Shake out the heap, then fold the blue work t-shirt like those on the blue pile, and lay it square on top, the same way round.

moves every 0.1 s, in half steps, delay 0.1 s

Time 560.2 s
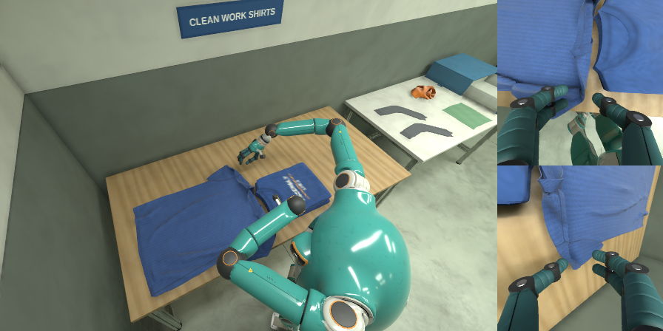C550 R504739460443580482425440471035t500473645i512526647m488526646e610675461 L537735374480594526587504549035t500527645i512474647m488475646e494684309

R506464494488532497500 L485468509504500504500
R505466492488530497500 L483472509504498504500
R505466492490530497500 L481476509
R505468490490532497500 L479480509504498502500
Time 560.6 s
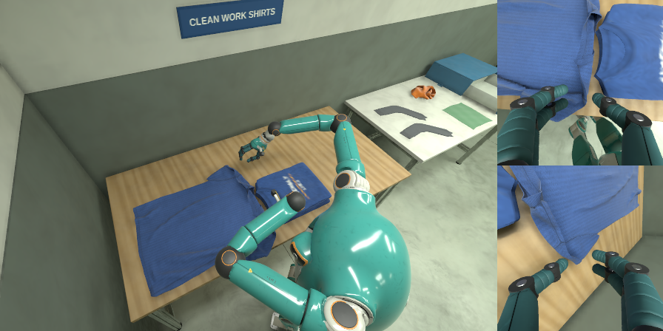C550 R505731459441580489420441495035t500473645i512526647m488526646e613668461 L533729376478593529587505549035t500527645i512474647m488475646e493680308

R503468488488532497500 L477482509504498504500
R503472490490528499500 L475488510504500504500
R503476490492524499500 L477492509
R503482490494518498500 L482496507502500502500
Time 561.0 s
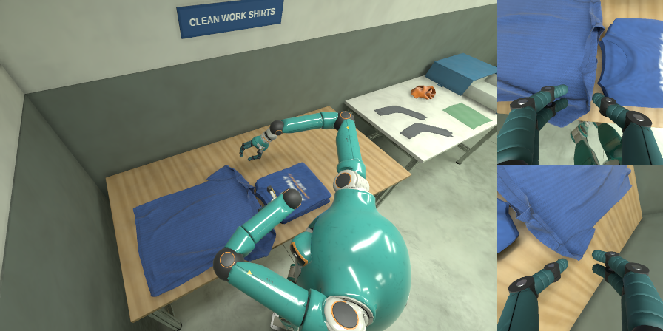C550 R506725457441581496420442516035t500473645i512526647m488526646e615664460 L528726378476592531587505550035t500527645i512474647m488475646e492679306

R502488494494512498500 L486498505
R502496496496506498500
R500498500
L500500500
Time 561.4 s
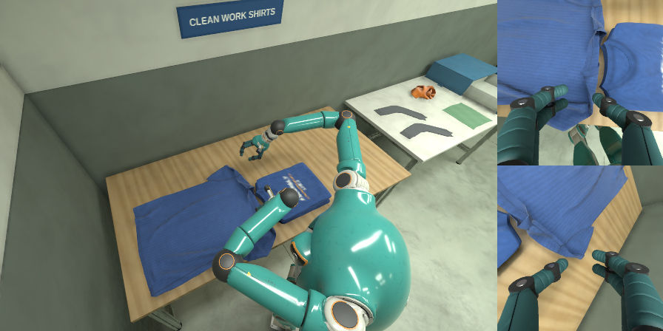C550 R507723456442581497421444522035t500473645i512526647m488526646e615664460 L526725379476592532586506550035t500527645i512474647m488475646e492678305

hold
hold
B502503494
B505507483
R498500498 B508512471
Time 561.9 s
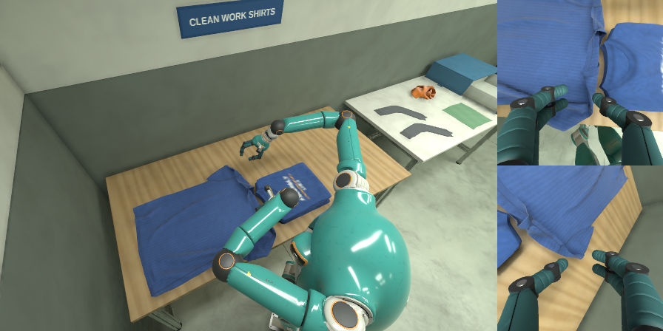C550 R508723457442581498421443523035t500473645i512526647m488526646e617664458 L526725380476592532587506549035t500527645i512474647m488475646e490678307

B511516460
B514520450
B517524441
B519527433
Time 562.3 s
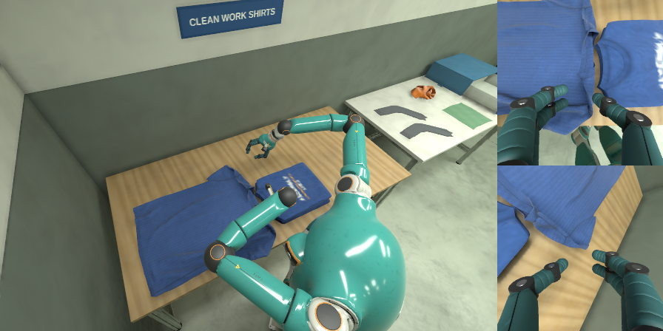C550 R518723461442581506425443533035t500473645i512526647m488526646e628664447 L527725382480592535593506537035t500527645i512474647m488475646e481678316

B521529428
B522530425
B523530423
B522530423
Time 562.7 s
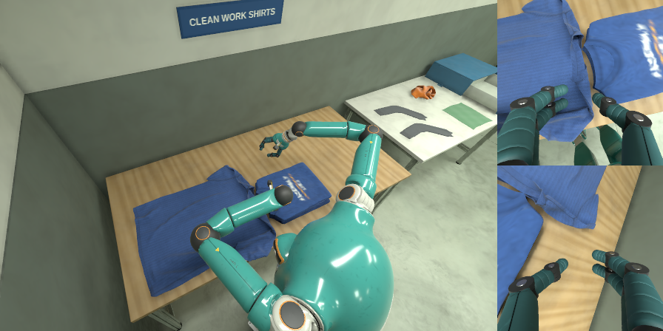C550 R537723466444581518434443549035t500473645i512526647m488526646e641664428 L528725387488592538599506516035t500527645i512474647m488475646e468678333

B521529426
B520527430
B519525436
B516523444
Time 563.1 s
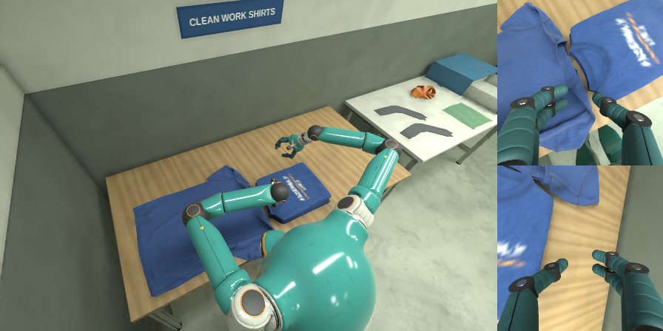C550 R557723466450581530446443563035t500473645i512526647m488526646e650664407 L531725391497592540600506494035t500527645i512474647m488475646e461678351

B513519453
B510515463
B507510474
B504505487
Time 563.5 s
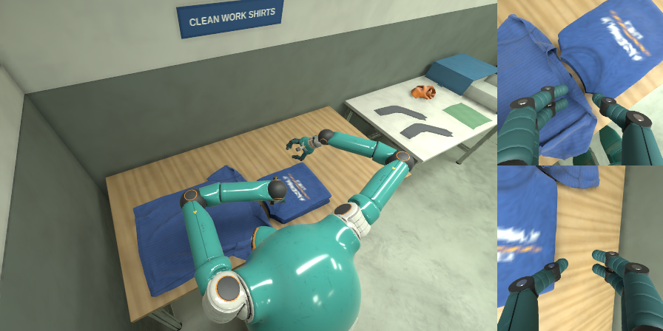C550 R569723464454581537455443569035t500473645i512526647m488526646e653664395 L533725393503592540598506480035t500527645i512474647m488475646e458678362

hold
hold
hold
hold
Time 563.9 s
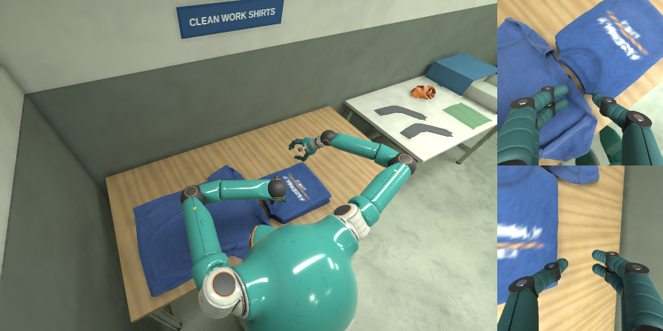C550 R570723464455581537456444570035t500473645i512526647m488526646e653664394 L533725394503592540598506479035t500527645i512474647m488475646e458678362

hold
L496500498498498498500t500505500i500496500m500495500
L494500496498496494500t500513500i500487500m500487500
L490502493495492490500t500521500i500479500m500479500
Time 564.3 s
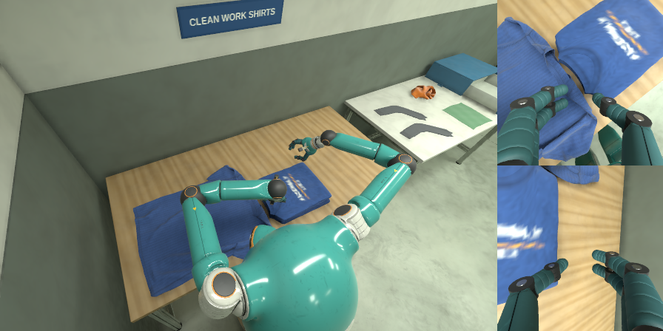C550 R570723464455581537456444570035t500473645i512526647m488526646e653664394 L533725394504592539598505480039t500529645i512473647m488472646e457679362

L483502491493488486500t500525500i500474500m500474500
L481504491493486482500t500521500i500478500m500478500
L483508491493486482500
L483510491491486481500
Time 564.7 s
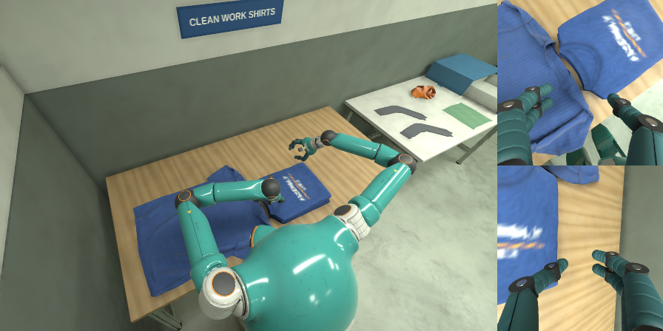C550 R570723464455581537456444570035t500473645i512526647m488526646e653664394 L530726392511593536599493489093t500555646i512446647m488446647e451684358

L483512491491486481500
L486516493491484481500
L488516493491484483500
L490520495491486481500
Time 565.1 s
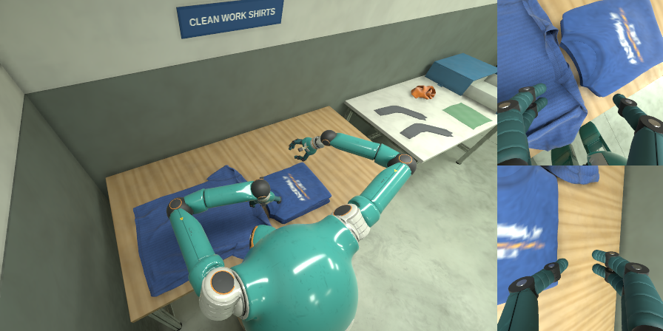C550 R570723464455581537456444570035t500473645i512526647m488526646e653664394 L526729390520593531598478502099t500559646i512442647m488442647e444690353

L488522495491486481500
L490522495491486481500
L492522497493484482500
L494526498493484482500
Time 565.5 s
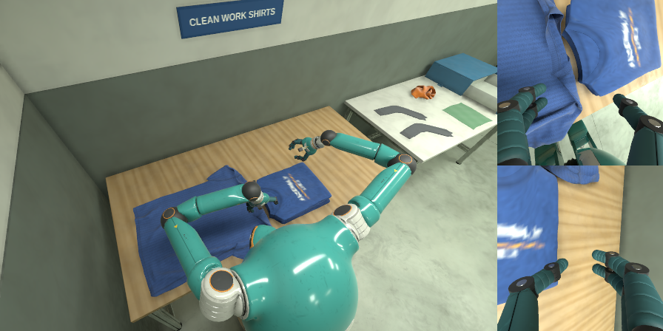C550 R570723464455581537456444570035t500473645i512526647m488526646e653664394 L524734388530591527593465514099t500559646i512442647m488442647e439698348

L494528498491486481500
L494528498491486481500
L496528498491484481500
L496530498491484481500
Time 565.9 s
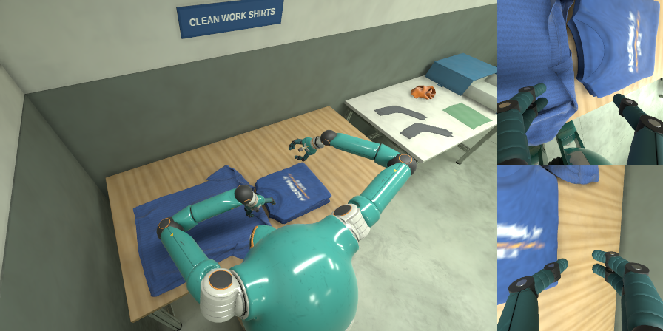C550 R570723464455581537456444570035t500473645i512526647m488526646e653664394 L524740388540588526585454527099t500559646i512442647m488442647e435707341

L496532498493486482500
L498532500495490486500
L502534502495492490500
L504542502
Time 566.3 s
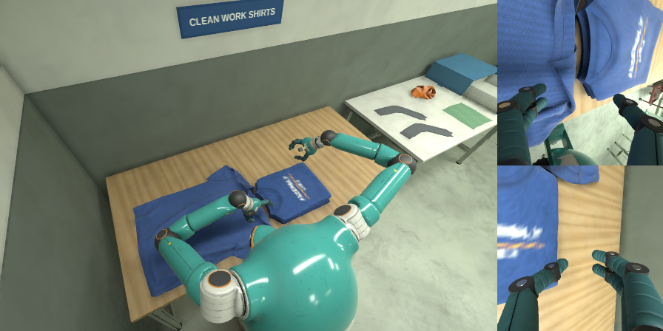C550 R570723464455581537456444570035t500473645i512526647m488526646e653664394 L523747388547584525576446537099t500559646i512442647m488442647e434714335

L506550502
L508550503
L508544503
L506534504
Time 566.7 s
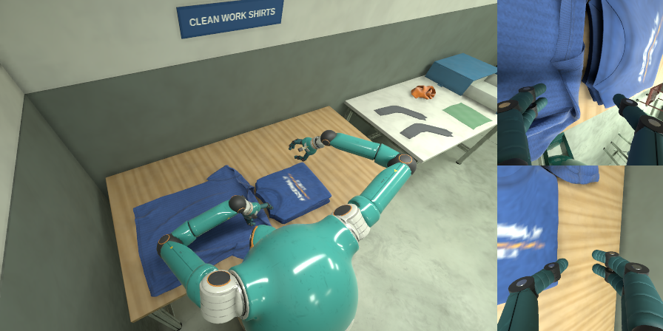C550 R570723464455581537456444570035t500473645i512526647m488526646e653664394 L525757388548584525575446539099t500559646i512442647m488442647e436720333

L504522504
L502512502
hold
hold
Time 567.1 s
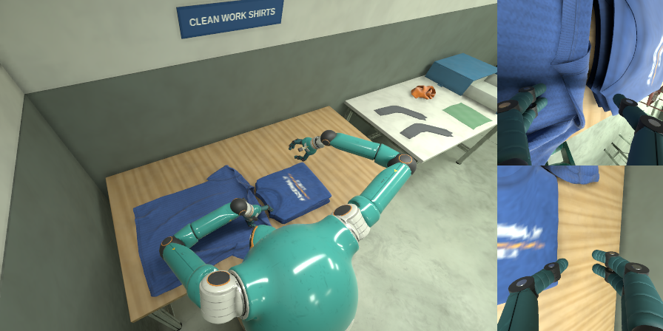C550 R570723464455581537456444570035t500473645i512526647m488526646e653664394 L525762389548584525575446539099t500559646i512442647m488442647e437721332

hold
L504500502
L508500503
L512500507
L515500509500498498500
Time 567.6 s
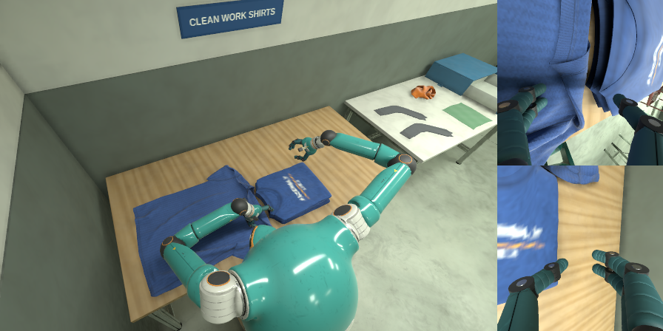C550 R570723464455581537456444570035t500473645i512526647m488526646e653664394 L526762389548584525575446538100t500559646i512442647m488442647e438721334

L519500511
L523500513
L523500513
L523500513
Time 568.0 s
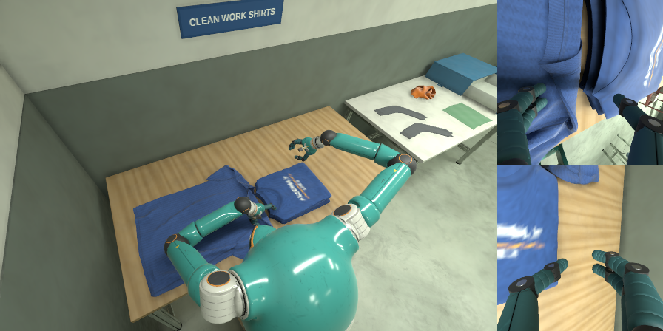C550 R570723464455581537456444570035t500473645i512526647m488526646e653664394 L531762392549584525574445539100t500559646i512442647m488442647e442722337

L523500515
L523500515
L523500515
L523500515m500501500
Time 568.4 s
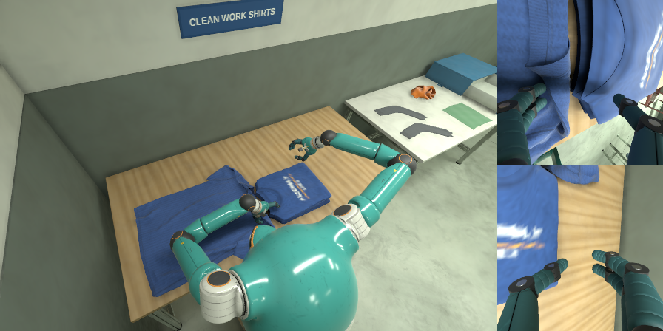C550 R570723464455581537456444570035t500473645i512526647m488526646e653664394 L536762395548584525574445539100t500559646i512442647m488441647e447722340

L521498515
L519498517m500502500
L515494519
L513488519
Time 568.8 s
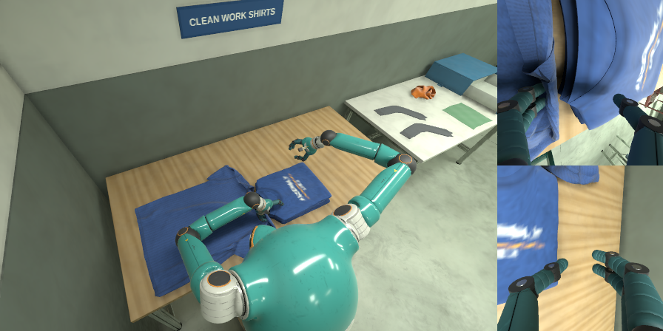C550 R570723464455581537456444570035t500473645i512526647m488526646e653664394 L540761398548584525574446539100t500559646i512441647m488442646e451721344

L509484517
L507482518i500503500
L505482520
L503480520i500504500m500502501
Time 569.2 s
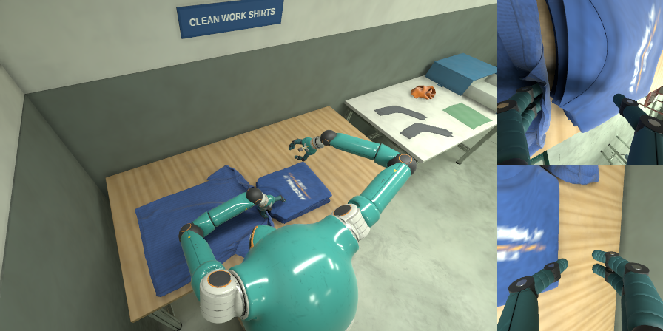C550 R570723464455581537456444570035t500473645i512526647m488526646e653664394 L542758402548584525574445539101t500559646i512440646m488441646e453719347

L501480520
L503482520i500504501
L505484520
L509484517
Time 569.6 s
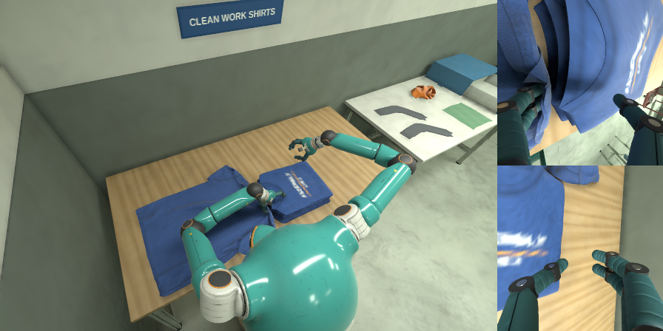C550 R570723464455581537456444570035t500473645i512526647m488526646e653664394 L542754406549584525574445539100t500559646i512441646m488442647e455716350

L509488517
L509490515
L507492512
L504494508i500504501m500502500
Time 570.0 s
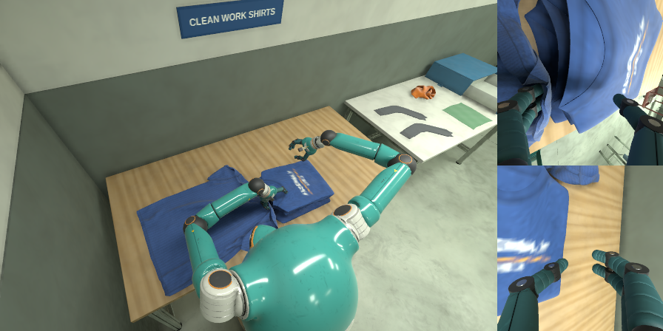C550 R570723464455581537456444570035t500473645i512526647m488526646e653664394 L544751410549584525574445539100t500559646i512442647m488442647e457714352

hold
L502500502
Li500503500
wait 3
Rt500499500i500501499m500501500 Lt500499500i500504500m500502500
R496500500498502500500t500498500i500502499m500502500 L498500500t500495500i500506500m500505500
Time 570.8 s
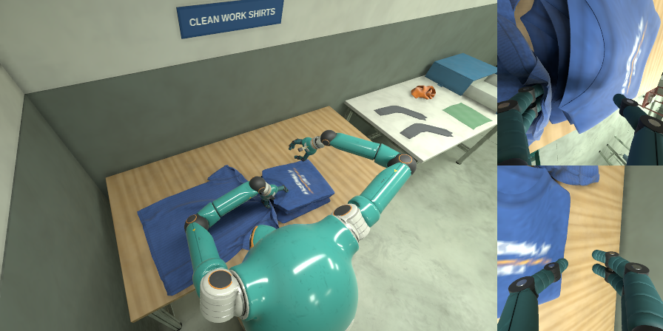C550 R570723464455581537456444570035t500473645i512526647m488526646e653664394 L545751411549584525574445539099t500559646i512443646m488442647e458714352

R492502501498506502500 L496502498
R486502501496510504500t500498500i500502500 L496504498i500506500m500505500
R482502499494512504500 L496504498t500498500i500506500m500505500
R480502499492514506500 L496504498t500498500i500506500m500505500
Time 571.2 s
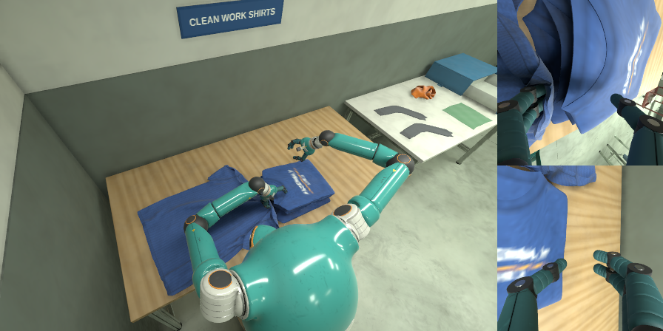C550 R567723464455581538462445574039t500471645i512528646m488528646e652666396 L544751410549584525574445539090t500554646i512447646m488447646e457714352

R476504500492516506500 L496504496t500498500i500506500m500505500
R474504500492518506500 L496502496t500497500i500506500m500505500
R474506498490518507500 L496502498t500497500i500506500m500505500
R476504498490518507500 L496502498t500497500i500506500m500505500
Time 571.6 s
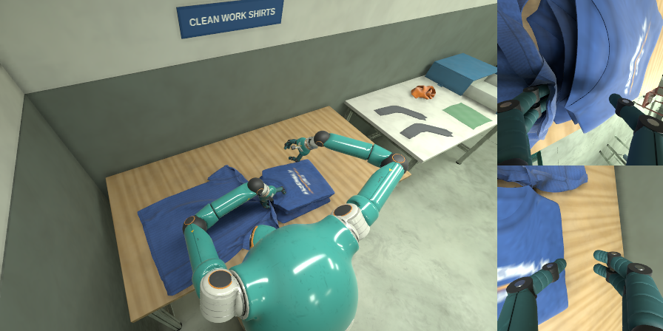C550 R562724464456581538475448582040t500471645i512528646m488528646e649669400 L543752410549584525574445539083t500551646i512452646m488451646e456715351

R476504500492518506500 L496504496t500497500i500506500m500505500
R474504500492518506500 L496504496t500497500i500506500m500505500
R474504500492518506500 L496502498t500496500i500506500m500505500
R474504500492518506500 L496502498t500496500i500506500m500505500
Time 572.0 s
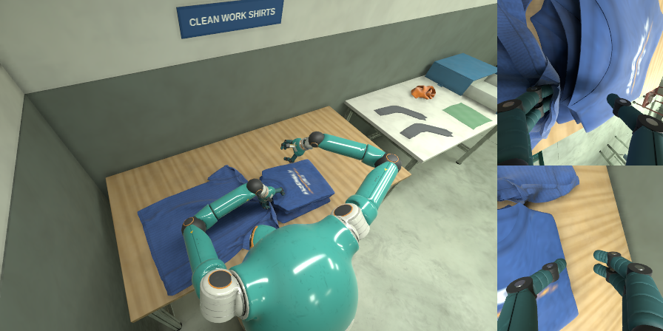C550 R556725464458582539489452587040t500471645i512528646m488528646e646673403 L542753409549584525574445539075t500548646i512456646m488456646e455715350

R474504500492516506500 L496502498m500505500
R474504500493516508500 L496504498t500497500i500505500m500505500
R476504500490518507500 L496504498t500496500i500505500m500505500
R476502500490518507500 L496502496t500495500i500505500m500505500
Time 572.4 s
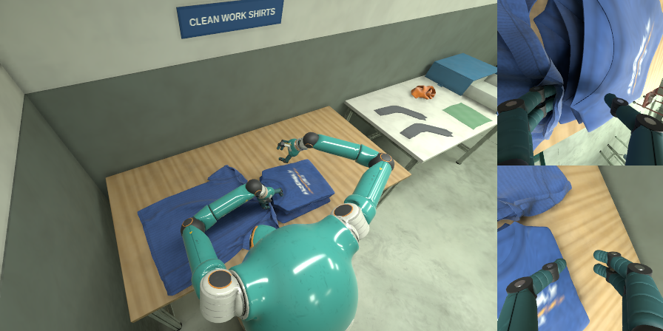C550 R551726464458582539503458591040t500471645i512528646m488528646e642676407 L541753408549584525574445539067t500544646i512460646m488460646e454716350

R474502500492518506500 L496502496t500495500i500505500m500505500
R474504500492518506500 L496504498t500495500i500505500m500505500
R474504500492518506500 L496504498t500495500i500505500m500505500
R474504500493518508500 L496502498t500495500i500505500m500505500
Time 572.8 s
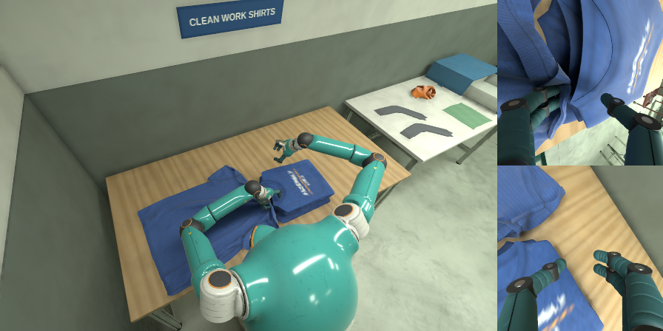C550 R545727464460582540518464592040t500471645i512528646m488528646e637680410 L540754408549584525574445539056t500538646i512464646m488465647e453716349

R476504500492516506500 L496502496t500495500i500505500m500505500
R476504500490516507500 L494504496t500495500i500505500m500505500
R474504500492518506500 L494504498t500495500i500505500m500505500
R474504500492518506500 L494504498t500495500i500505500m500505500
